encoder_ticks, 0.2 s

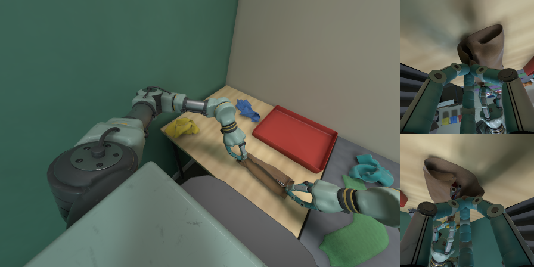R joints 62 52 -77 119 -115 68 55, 419 -113 61, 4 56 -83, -98 19 8, 1, tips 0 -12 144, 7 0 147, -6 -1 147. L joints 64 47 -78 112 -109 71 43, 432 99 61, -4 -56 -83, 99 6 -9, 2, tips 0 13 144, 8 0 147, -6 0 147. Torso joints 361. Base. Camera 85 49 590, 49 41 -77, 64 -77 0
2749,2635,1168,3396,738,2823,2673,1,0,-12,144,7,0,147,-6,-1,147,2775,2588,1159,3321,804,2855,2538,2,0,13,144,8,0,147,-6,0,147,361,0,0,2048

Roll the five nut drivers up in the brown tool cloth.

2739,2630,1186,3386,739,2840,2776,4,0,-8,142,-9,-5,138,9,-5,138,2767,2584,1172,3312,802,2868,2644,2,0,8,142,-7,4,138,10,6,138,361,0,0,2048
